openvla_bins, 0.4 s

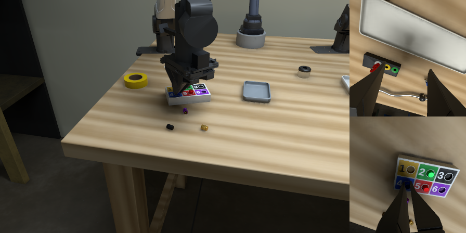R 6 -64 653, 1 84 54, 84 -30 45, 9. L 552 -138 608, -4 88 48, 100 6 -2, 75. Camera 331, -1 -84 -54

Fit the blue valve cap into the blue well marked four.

128 128 128 128 128 128 72 128 128 128 128 128 128 255
